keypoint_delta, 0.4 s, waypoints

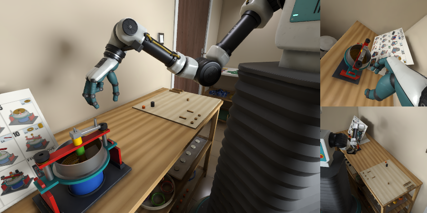R -179 197 473, 3 100 2, -71 4 -70, 53, tips 15 12 125, 24 82 126, 6 80 126, -10 40 66, -21 39 60. Base. Camera 425, 1 41 91, 100 -2 0

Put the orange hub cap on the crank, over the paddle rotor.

R524540620491501479504499520t500509500i500487499m500491499r500500500l501500500 B500500500
